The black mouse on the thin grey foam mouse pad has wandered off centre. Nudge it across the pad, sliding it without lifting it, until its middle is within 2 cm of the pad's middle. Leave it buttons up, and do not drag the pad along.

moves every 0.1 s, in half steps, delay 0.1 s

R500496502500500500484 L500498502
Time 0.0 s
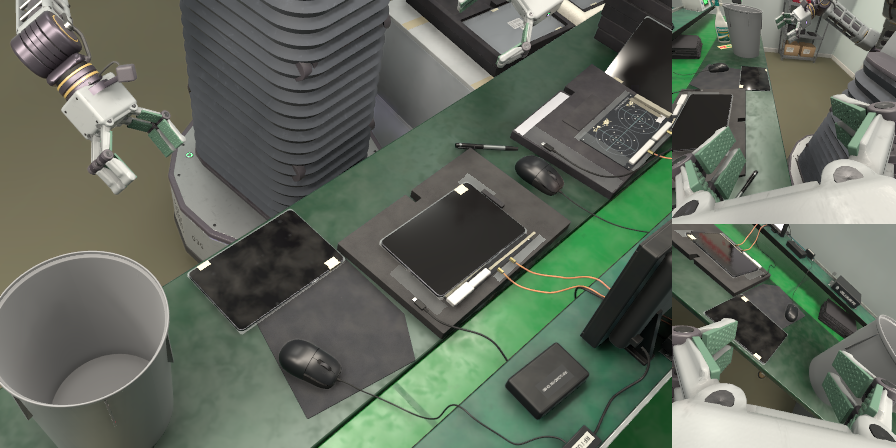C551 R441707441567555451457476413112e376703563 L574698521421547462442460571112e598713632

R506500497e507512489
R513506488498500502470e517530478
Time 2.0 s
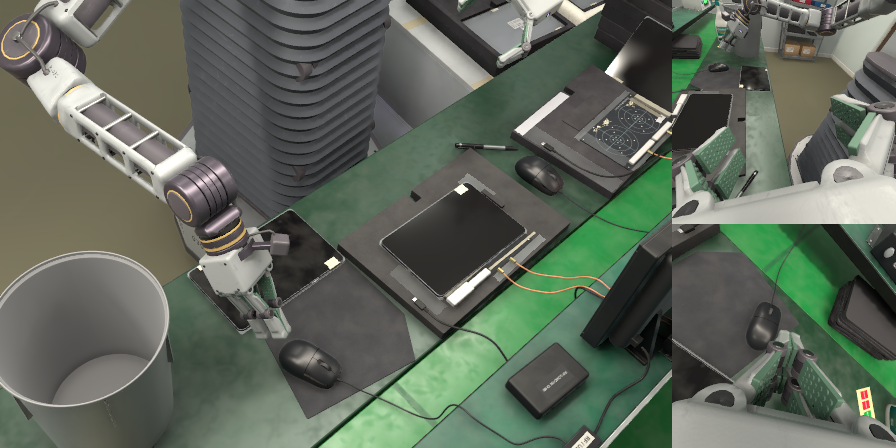C551 R489733388542581459457479412000e393692484 L574698521421547462442460571112e598713632

R525508473509502505500e559522470
R527508474509502505500e569534475
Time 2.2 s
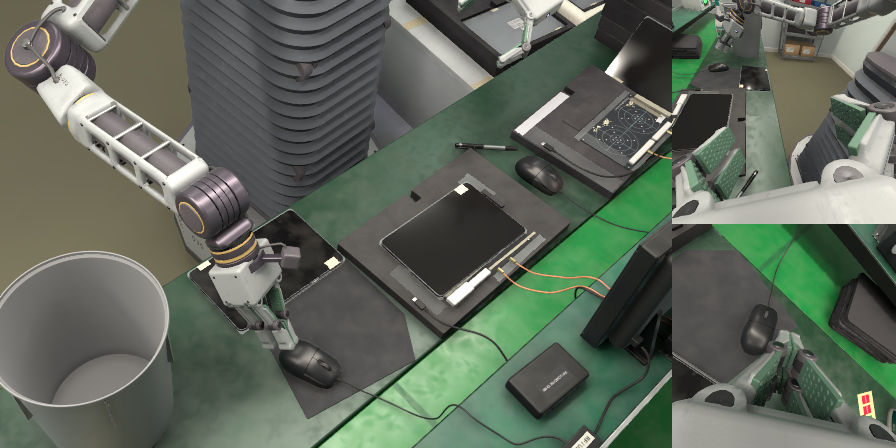C551 R492734384539583462457480412000e397692480 L574698521421547462442460571112e598713632

R531510474509500507500e573528474
R530508470509500509500
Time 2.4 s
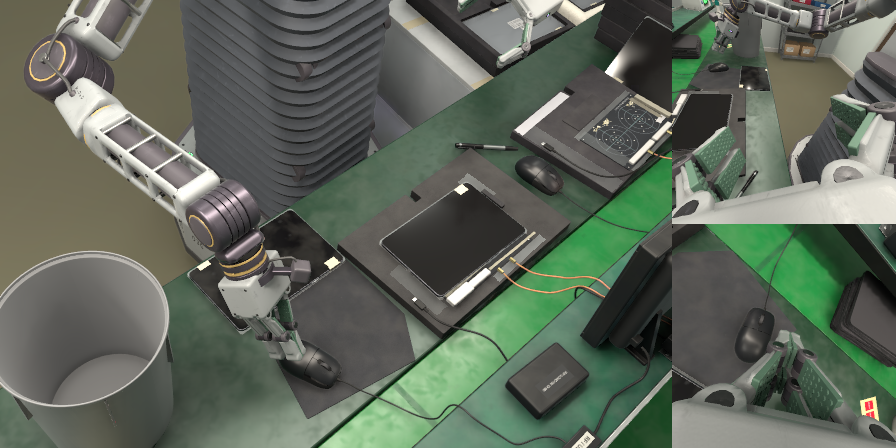C551 R496736380537586465457483411000e408697476 L574698521421547462442460571112e598713632

R530508470509502509500
R529506472509502507500
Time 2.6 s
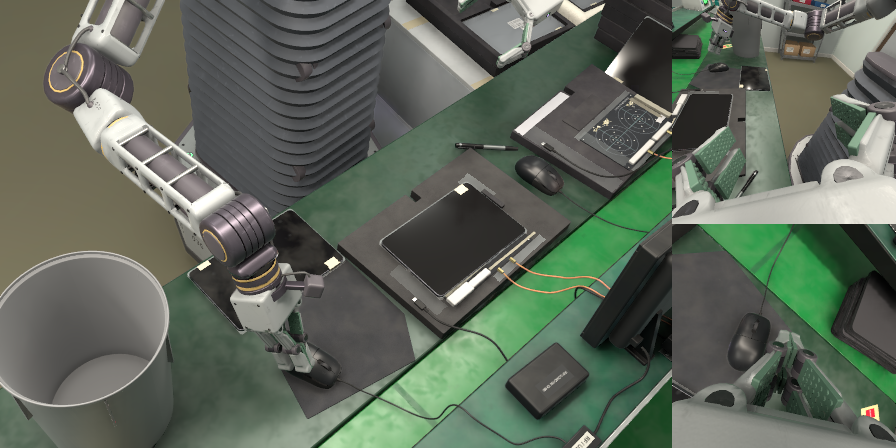C551 R499738376534589469457485411000e416697472 L574698521421547462442460571112e598713632

R525504476507502505500
R518502483505500505500
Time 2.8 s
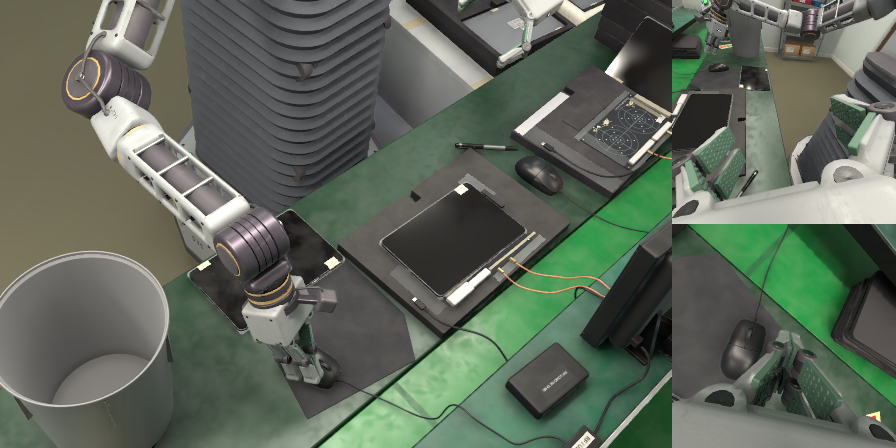C551 R502738373532590472457487411000e423697470 L574698521421547462442460571112e598713632

hold
hold
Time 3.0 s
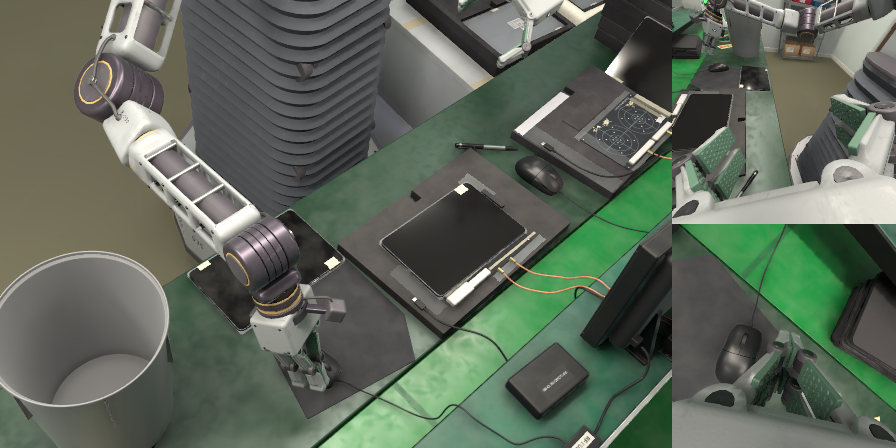C551 R503739372530591473458487410000e425696469 L574698521421547462442460571112e598713632

L499496504
hold
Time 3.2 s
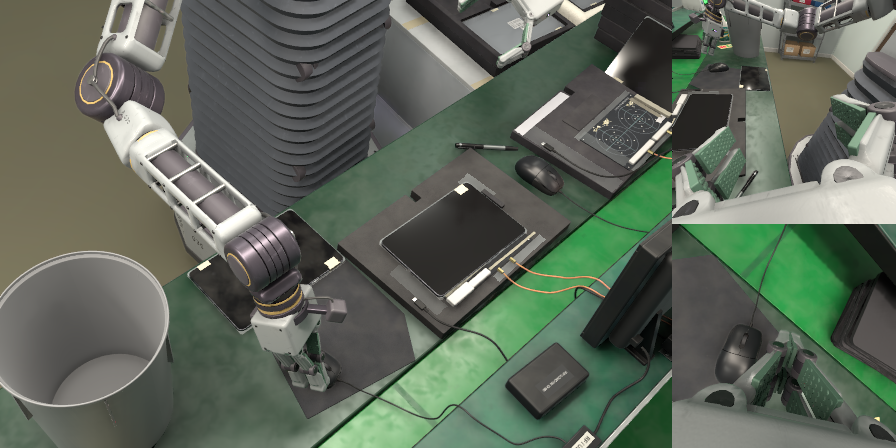C551 R503739372530591473458487410000e425696469 L574698521421547462442460571112e598713633

hold
hold
R501492504
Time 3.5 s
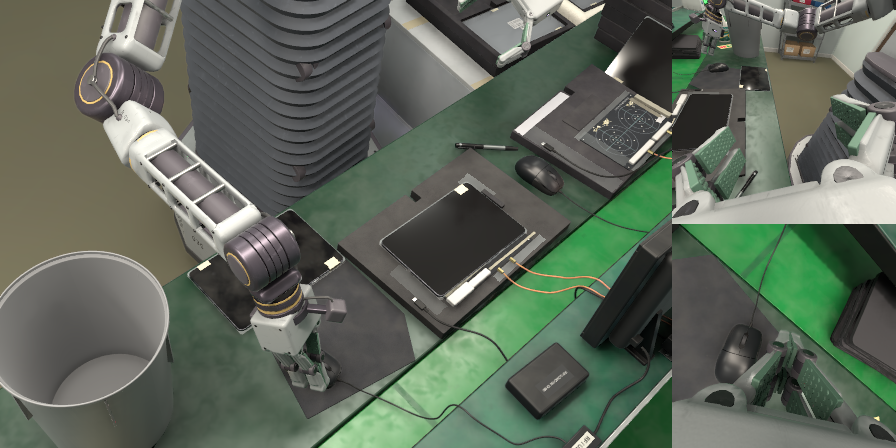C551 R503739372530591473458487410000e425696469 L574698521421547462442460571112e598713633

R501492506
hold
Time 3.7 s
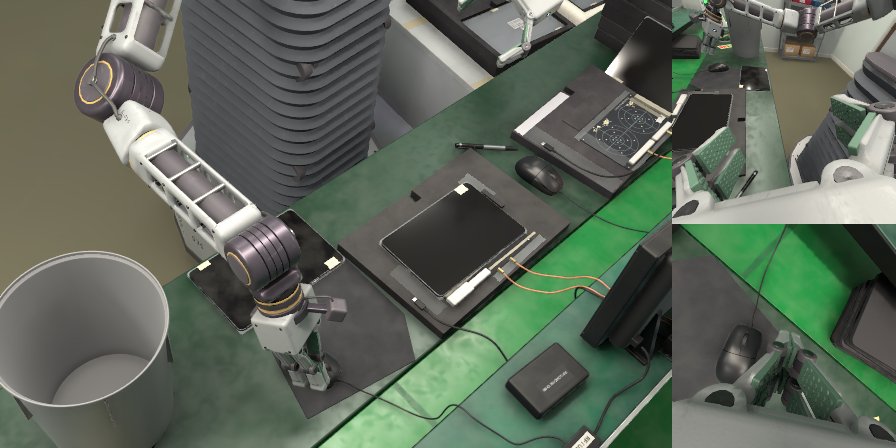C551 R503738373530591472457487410000e425696469 L574698521421547462442460571112e598713633

hold
R495504505
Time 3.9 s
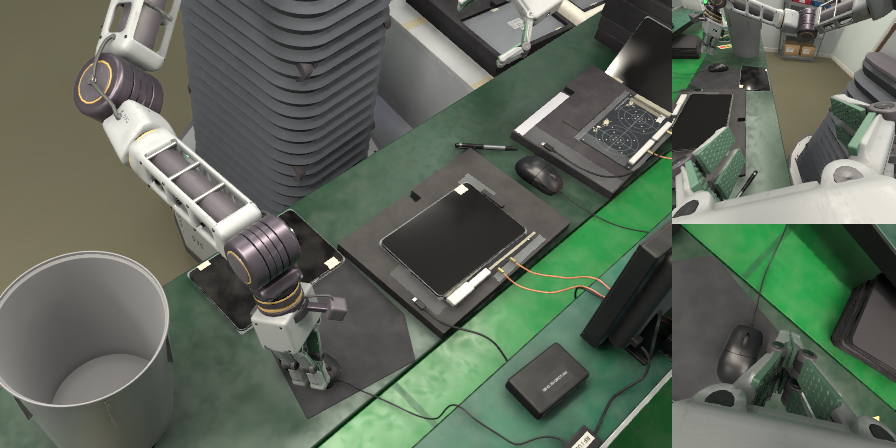C551 R503738373530591473457487410000e425696469 L574698521421547462442460571112e598713633

R491516505
R491532505
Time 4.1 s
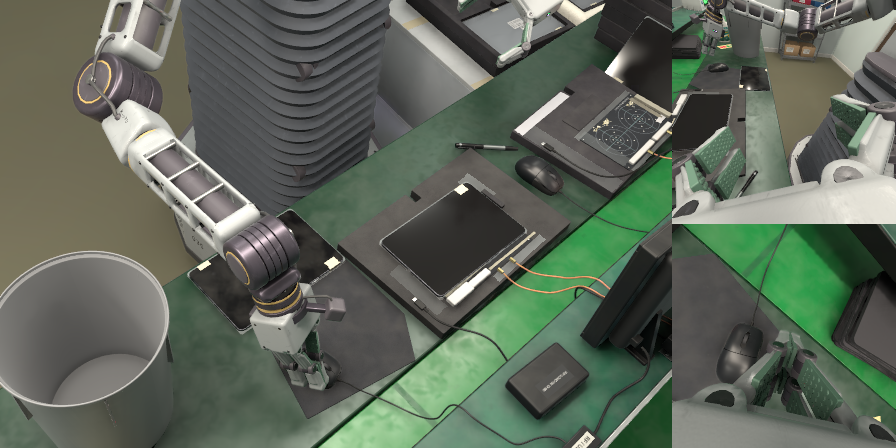C551 R502740373530591473457487410000e424697469 L574698521421547462442460571112e598713633

R493544507
R497540510
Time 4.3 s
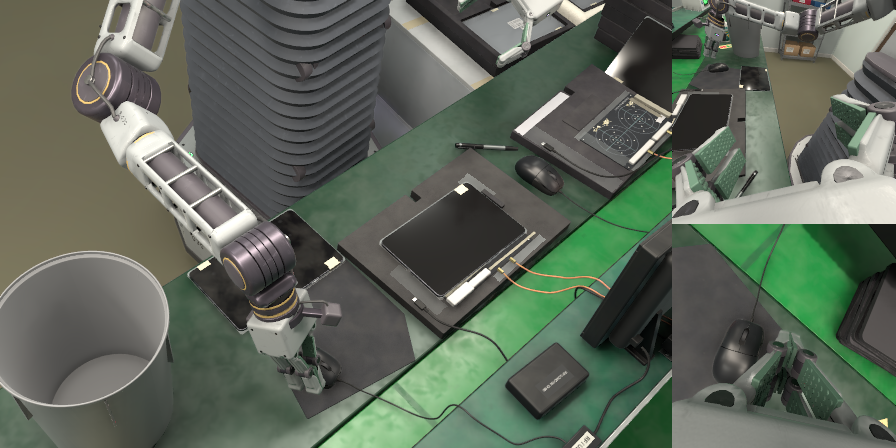C551 R502746373530591473458487410000e423698470 L574698521421547462442460571112e598713633

R502528514
R509514519
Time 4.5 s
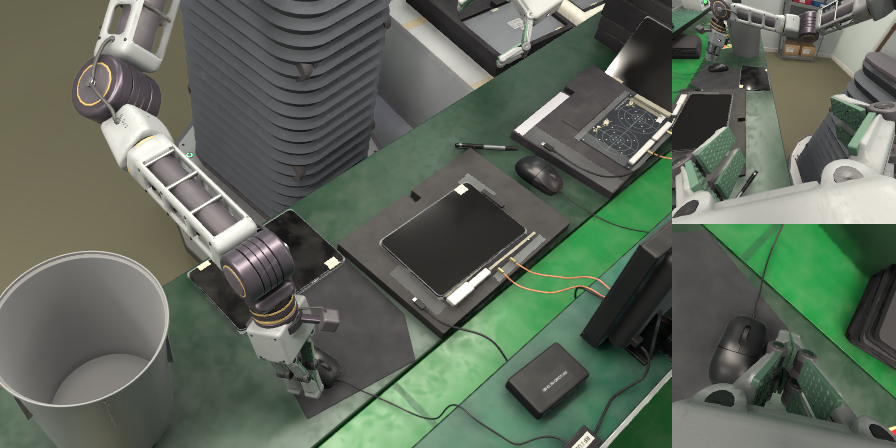C551 R502749374530591473457487410000e423698471 L574698521421547462442460571112e598713633

R513504522
R514496526e503512508
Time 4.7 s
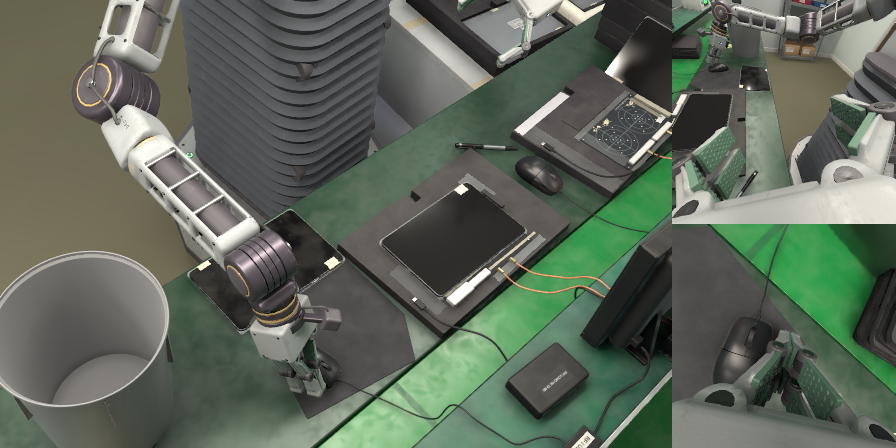C551 R503751377530591472457487410000e422700472 L574698521421547462442460571112e598713633

R514494528
R516494530
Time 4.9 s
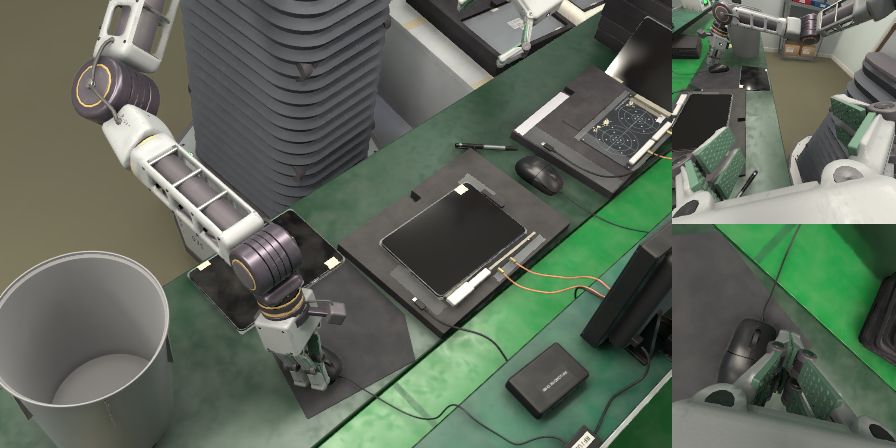C551 R505750380530591472457487410000e422701473 L574698521421547462442460571112e598713633

R516496530
R516496530
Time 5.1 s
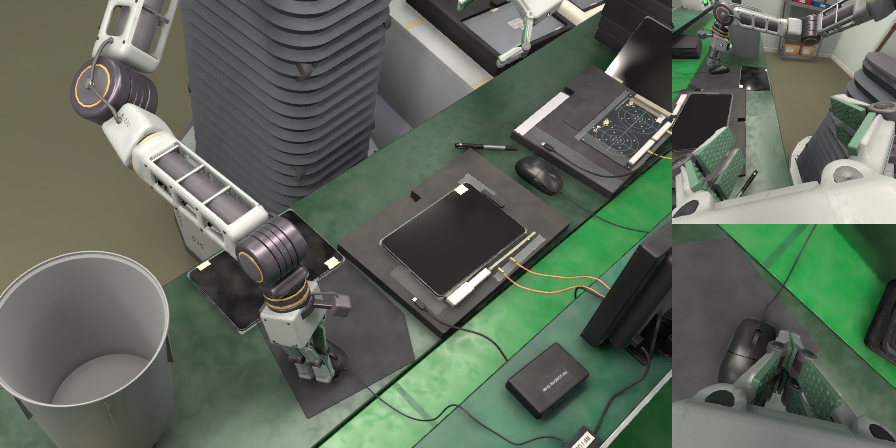C551 R506750382530591472457487410000e421701473 L574698521421547462442460571112e598713633

R516494532
R516494532
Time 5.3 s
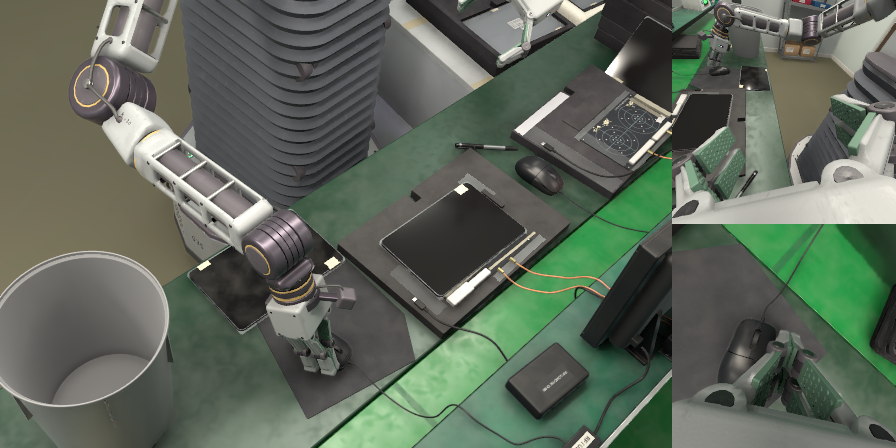C551 R508750386530591472457487410000e420702474 L574698521421547462442460571112e598713633

R516494530
R516496526
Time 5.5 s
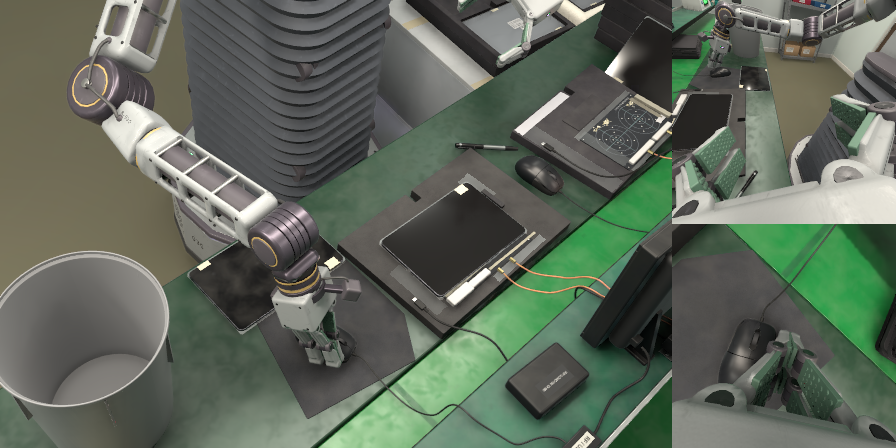C551 R510750388530591472457487410000e420702475 L574698521421547462442460571112e598713633

R511496523
R506496513
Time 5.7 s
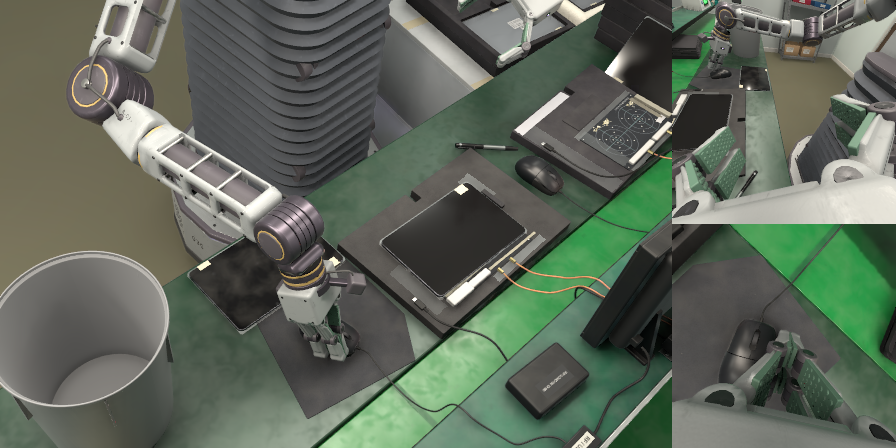C551 R511750391530591472457487410000e419703475 L574698521421547462442460571112e598713633

R503496506
hold
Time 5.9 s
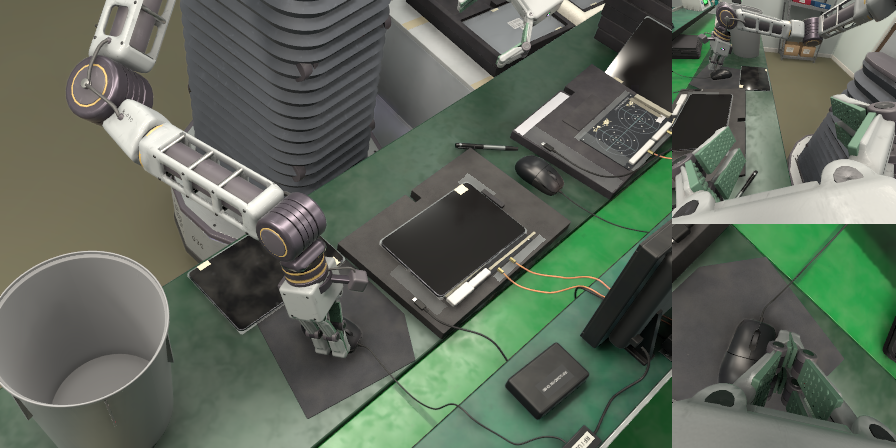C551 R512750392530591473457487410000e419703475 L574698521421547462442460571112e598713633

hold
R496488497
R490476489
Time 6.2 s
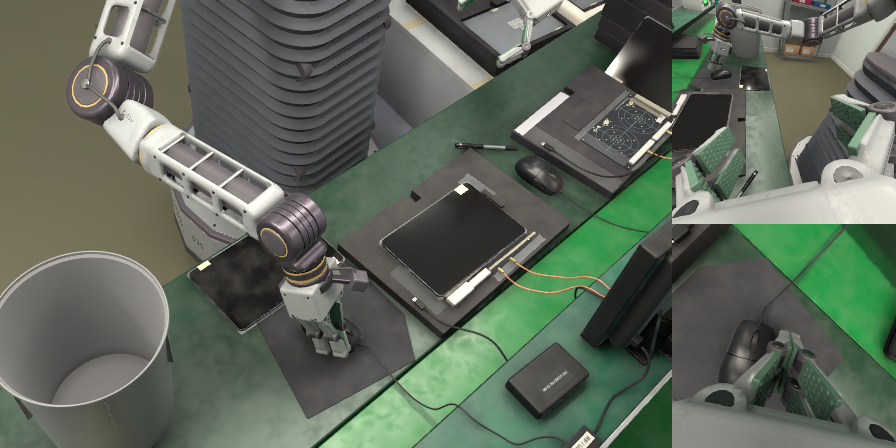C551 R512750392530591473457487410000e419703475 L574698521421547462442460571112e598713632

R488456485
R487440490500502500540
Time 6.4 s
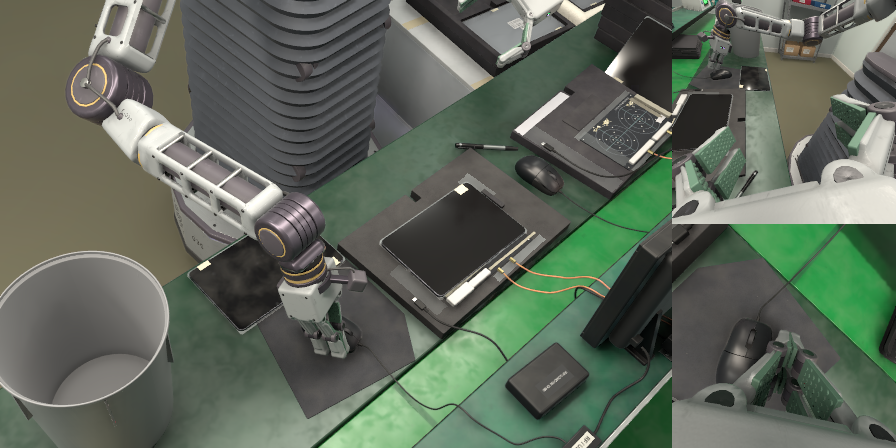C551 R511747390530591473457487410000e419701474 L574698521421547462442460571112e598713633

R484426500500502500540e493484491
R485420512500500500540e489484493
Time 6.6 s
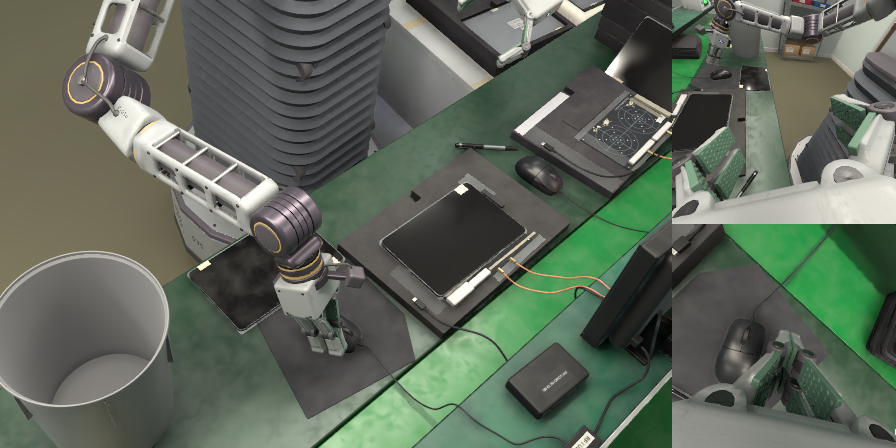C551 R509740389530591472457487411005e417699473 L574698521421547462442460571112e598713633

R485422522500498500540
R484422528500500500540
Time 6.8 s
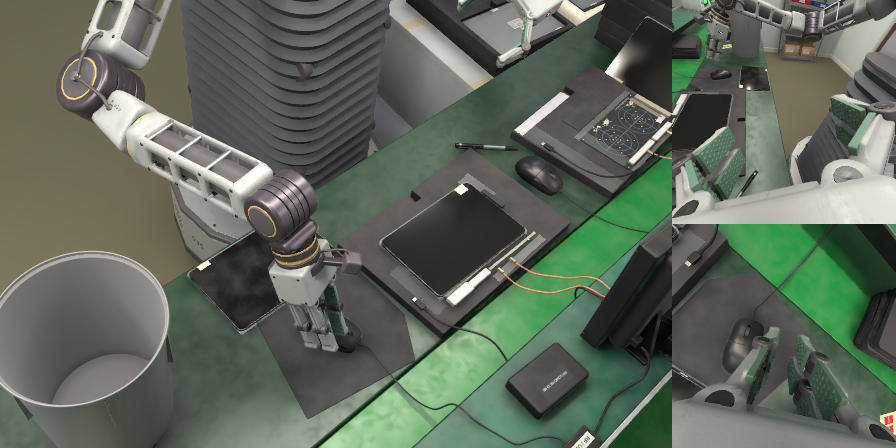C551 R508732391530591472457487411043e415696473 L574698521421547462442460571112e598713633

R484432534500500500540
R484442534500500500540
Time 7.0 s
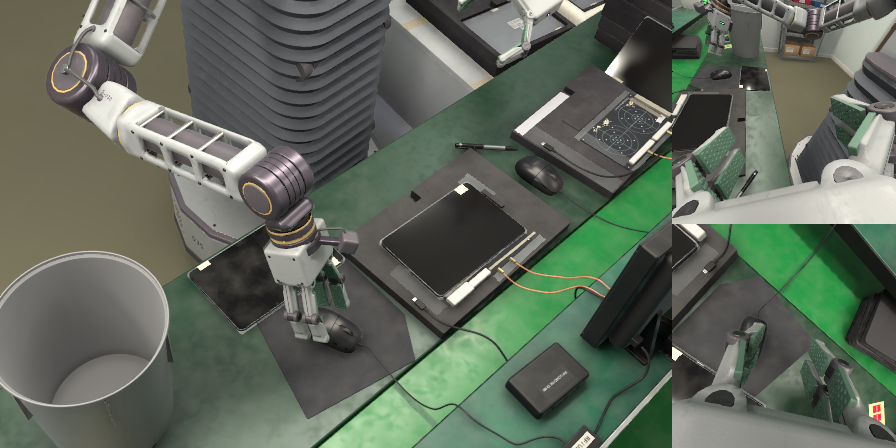C551 R506724394530591472457487411077e411694473 L574698521421547462442460571112e598713633

R488458530500500500526
R491474521
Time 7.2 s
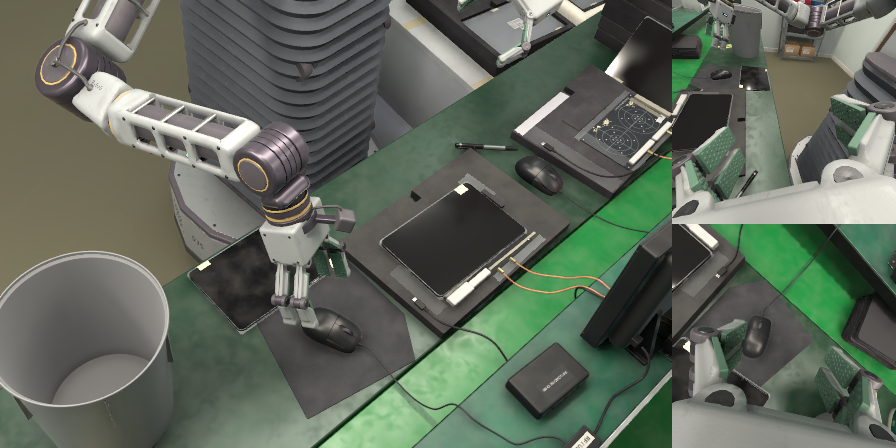C551 R504718397531591472457487411112e408692473 L574698521421547462442460571112e598713633

R495486511
hold
